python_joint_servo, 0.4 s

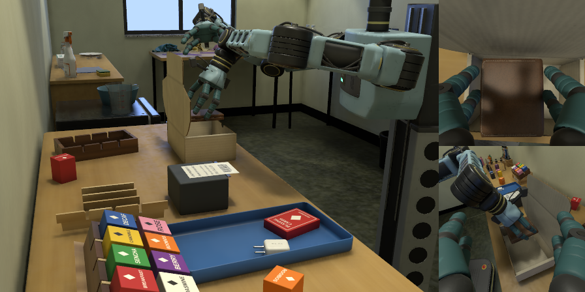R joints 68 39 -32 73 -57 89 -137, 545 -141 1111, -3 95 -31, 99 -2 -14, 112, tips 19 -66 131, 19 66 131, -19 66 131, -19 -66 131. L joints 101 12 -96 85 -110 89 3, 567 25 938, 47 19 -86, 35 -94 -1, 82, tips 19 49 131, 19 -49 131, -19 -51 131, -19 51 131. Torso joints 601. Base. Camera 518 1327 1234, -1 -95 -30, -100 1 1
right.servo_j([1.191, 0.672, -0.563, 1.273, -0.991, 1.556, -2.383])
right.gripper.move(0.112)
right.move_thumb(0.019, -0.066, 0.131)
right.move_index(0.019, 0.066, 0.131)
right.move_middle(-0.019, 0.066, 0.131)
right.move_ring(-0.019, -0.066, 0.131)
left.servo_j([1.765, 0.210, -1.682, 1.484, -1.912, 1.555, 0.058])
left.gripper.move(0.082)
left.move_thumb(0.019, 0.049, 0.131)
left.move_index(0.019, -0.049, 0.131)
left.move_middle(-0.019, -0.051, 0.131)
left.move_ring(-0.019, 0.051, 0.131)
torso.move(0.601)
base.move(0.000, 0.000, 0.000)

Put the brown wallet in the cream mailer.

left.servo_j([1.746, 0.149, -1.683, 1.405, -1.926, 1.511, 0.017])
left.move_index(0.019, -0.050, 0.131)
left.move_middle(-0.019, -0.036, 0.132)
left.move_ring(-0.019, 0.036, 0.131)
